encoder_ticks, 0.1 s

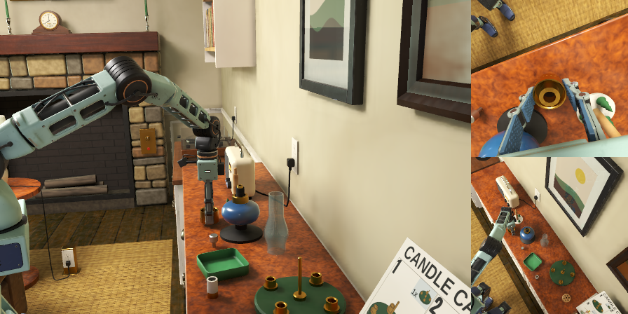R joints 4 61 36 72 -37 59 60, 616 173 34, -1 0 -100, 39 92 -1, 58. Torso joints 377. Camera 145 -1065 542, 40 88 -24, 91 -42 -3
2088,2738,2458,2870,1629,2719,2732,58,377

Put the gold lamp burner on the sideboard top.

2088,2740,2457,2870,1629,2719,2731,46,377
